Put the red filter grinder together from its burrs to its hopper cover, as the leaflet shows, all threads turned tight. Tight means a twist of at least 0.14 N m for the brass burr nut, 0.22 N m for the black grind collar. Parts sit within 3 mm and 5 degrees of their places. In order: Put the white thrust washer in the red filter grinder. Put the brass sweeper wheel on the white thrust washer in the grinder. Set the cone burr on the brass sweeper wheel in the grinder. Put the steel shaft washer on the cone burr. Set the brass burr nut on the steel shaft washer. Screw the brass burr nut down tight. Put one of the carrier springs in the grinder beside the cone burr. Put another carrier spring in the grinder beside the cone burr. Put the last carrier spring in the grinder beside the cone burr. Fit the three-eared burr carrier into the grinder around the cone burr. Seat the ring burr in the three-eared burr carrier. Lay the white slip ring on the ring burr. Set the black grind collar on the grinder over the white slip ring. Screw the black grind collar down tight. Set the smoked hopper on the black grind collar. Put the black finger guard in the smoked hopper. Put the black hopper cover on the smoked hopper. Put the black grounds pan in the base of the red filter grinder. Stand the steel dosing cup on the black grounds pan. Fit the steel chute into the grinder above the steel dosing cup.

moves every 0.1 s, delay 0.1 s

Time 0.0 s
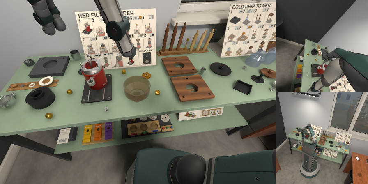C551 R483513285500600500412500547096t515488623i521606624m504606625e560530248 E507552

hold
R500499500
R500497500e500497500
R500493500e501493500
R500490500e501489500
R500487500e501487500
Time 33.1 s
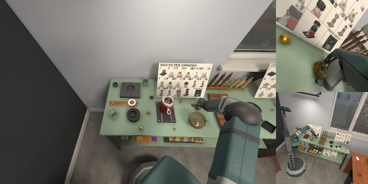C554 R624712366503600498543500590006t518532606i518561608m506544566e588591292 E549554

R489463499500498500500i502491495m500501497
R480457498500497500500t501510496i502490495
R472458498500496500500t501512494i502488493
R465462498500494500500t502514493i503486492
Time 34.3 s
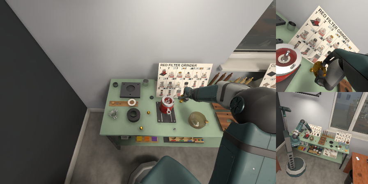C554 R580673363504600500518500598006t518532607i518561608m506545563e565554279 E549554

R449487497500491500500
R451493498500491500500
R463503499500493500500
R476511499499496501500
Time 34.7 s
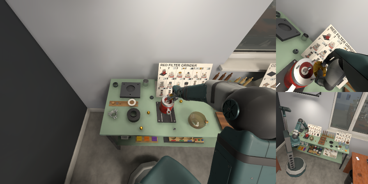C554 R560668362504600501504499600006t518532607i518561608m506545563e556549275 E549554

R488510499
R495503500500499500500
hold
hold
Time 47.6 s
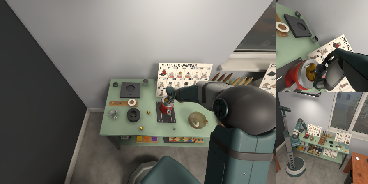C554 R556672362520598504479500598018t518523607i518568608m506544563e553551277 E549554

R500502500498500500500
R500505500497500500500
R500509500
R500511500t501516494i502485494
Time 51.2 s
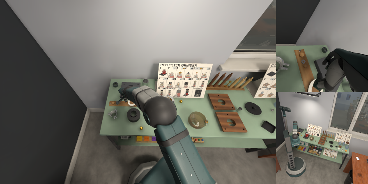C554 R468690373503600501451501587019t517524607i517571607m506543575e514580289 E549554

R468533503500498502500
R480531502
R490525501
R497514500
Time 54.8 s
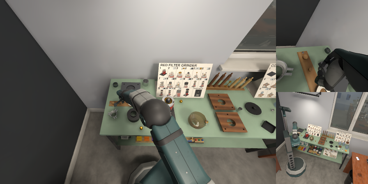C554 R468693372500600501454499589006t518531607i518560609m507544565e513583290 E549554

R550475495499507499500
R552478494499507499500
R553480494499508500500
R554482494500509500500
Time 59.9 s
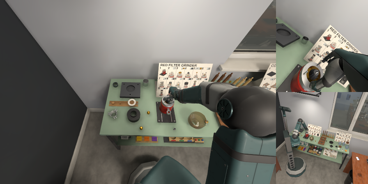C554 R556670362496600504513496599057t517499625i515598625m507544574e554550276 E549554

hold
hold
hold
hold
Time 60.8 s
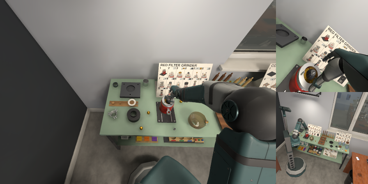C554 R557667362496600503514497599062t515495624i516599625m507544574e555547274 E549554

R530496497496505500500i499487500
R531500497496505500500t500501498i500488500
R531502497496506500500t500506499i500490500
R532504496496506500500t500508499
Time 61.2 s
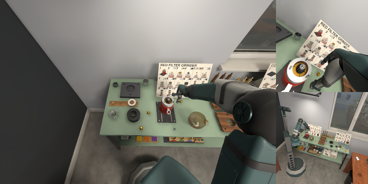C554 R569664360496600498522502598043t515504625i515579625m507544574e559547272 E549554

R532506495497505500500t500510500
R532506494497505500500t500510500
R532505494497505500500t500501500i500497500
R531506492496505501500t500503499i500493499m500500498
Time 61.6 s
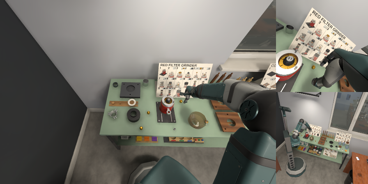C554 R582666358495600494530508595030t515514625i515574625m507544574e564548273 E549554

R530507491496506501500t500504500i499500500m499500500
R530506490497505501500i500502500
R530505488497505500500t500501500i500502500m500500501
R530506487497505501500t500502500i500502500
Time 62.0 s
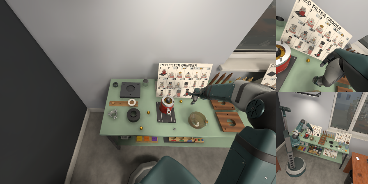C554 R595668354493599488537513592024t515518624i515572625m506544574e570550274 E549554

R529506487496505501500
R529506486496505501500
R528506484497506501500
R527506483497506501500
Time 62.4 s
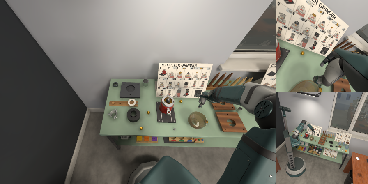C554 R606671350491598484543518588024t515520624i515573625m506544574e576552273 E549554

R527507483497505501500
R526509483497505501500
R525512483497505501500
R523515484497505501500
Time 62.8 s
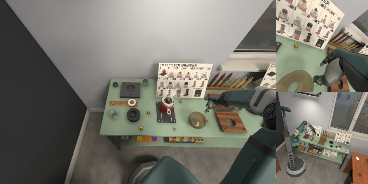C554 R618674342487597480551523583023t516520624i515573625m506544574e581554272 E549554

R521519486497504501500
R518522488498503501500
R515526489498503501500
R512528491499503501500
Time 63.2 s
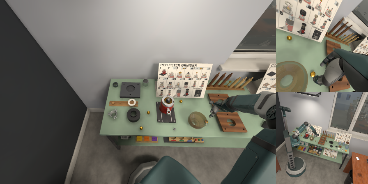C554 R626681336484596478555527579023t516520624i515573625m506544574e588559273 E549554

R509529494
R506529496500501500500
R504528497
R502524498
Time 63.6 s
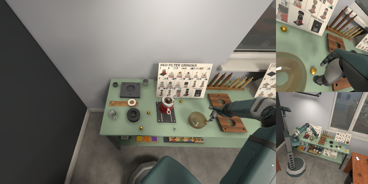C554 R631695333482596477558530576023t516520624i515573625m506544574e593567277 E549554

R501514499
R500504500
R500500500500500500500
hold
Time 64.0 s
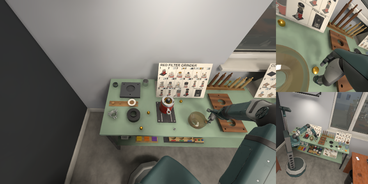C554 R631702332482596477558529576023t516520624i515573625m506544574e595572279 E549554

R500500500
R499501499503500498500t500504499i500496499
R498502499506500495500t500503500i500497500
R498504499509500493500t500504500i500496500
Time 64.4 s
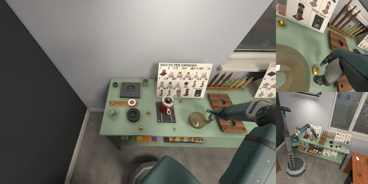C554 R631702332484597479558526577021t516522624i515572625m506544574e595572278 E549554

R498505499511500491500t500508499i501493499m500500497
R497505499512500491500t500502500i500498500m499500500
R497506499510500492500t500498500i500502500m500500501
R498512499507500495500i499504501
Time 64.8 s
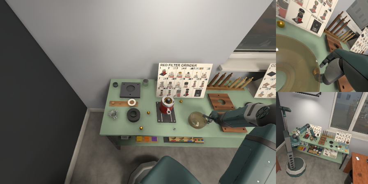C554 R631704333496600495560506580013t516527624i516567625m506543573e595571278 E549554

R499516499503500497500
R500511500501500499500
R500504500
hold
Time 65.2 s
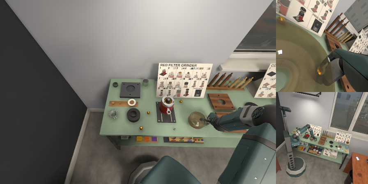C554 R630709333500600500560500580019t515523624i515571625m506543574e596575280 E549554

Rt500505500i500495500
hold
Ri500494500
Rt499504500i500494500
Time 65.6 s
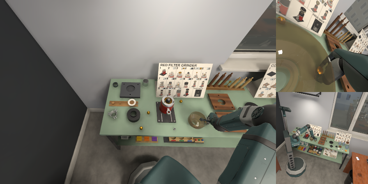C554 R630709333500600500560500580013t516527624i515567626m506543574e596575280 E549554

Ri500494500
Rt500499500i500498499
Rt501505499i501494498m500500499
Rt501510497i502490496m500500497
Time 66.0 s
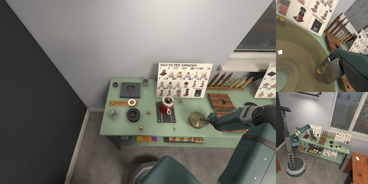C554 R630709333500600500560500580012t515527624i515564626m506544574e596575280 E549554

Rt501514496i502488496
Rm500500497
Rm500500497
Ri502488497m500500497
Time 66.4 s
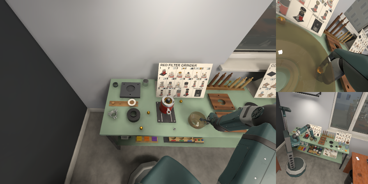C554 R630709333500600500560500580010t516529624i515563625m507544571e596575280 E549554

Rm500500497
R500497500
R500486500m500500497
R500473500
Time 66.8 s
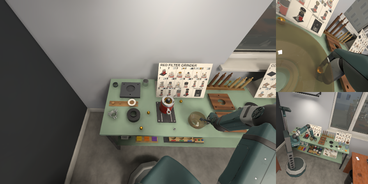C554 R630708333500600500560500580009t516529624i516563625m507544568e596575280 E549554

R497461500500499500500
R495452500m500500497
R490448501500498500500
R485449502500497500500
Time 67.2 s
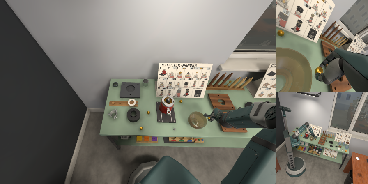C554 R629690333500600500559500580009t516529624i516563625m507544565e591562274 E549554

R477454503500496500500m500501499
R468460504499494501500
R458469506499492501500
R451479507500490500500
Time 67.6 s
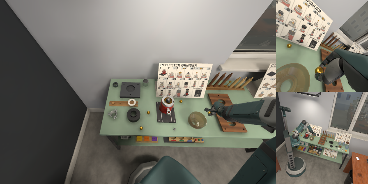C554 R618671334500600500553500585010t516529624i516563625m507545563e580548265 E549554

R448486510500489500500
R447490513500489501500
R447492516500488501500
R447492519500488501500
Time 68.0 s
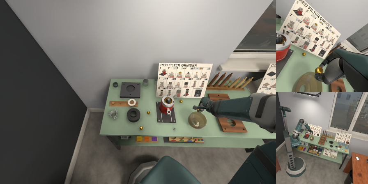C554 R599665338501600500541499591010t516529624i516563625m507545563e569542262 E549554

R449491523500488501500
R450492526500488501500
R451493529500489501500
R453495531500489501500
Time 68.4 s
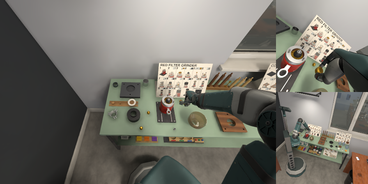C554 R575661348500600500522500598010t516529624i516563625m507545563e561541264 E549554

R454501530500490500500t502511497
R458508527500491500500
R470516519501494501500
R483520511501497501500
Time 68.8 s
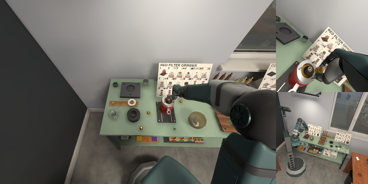C554 R558663360501600499508500600010t517529624i516563625m507545563e555545270 E549554

R492513504
R497504501
hold
hold
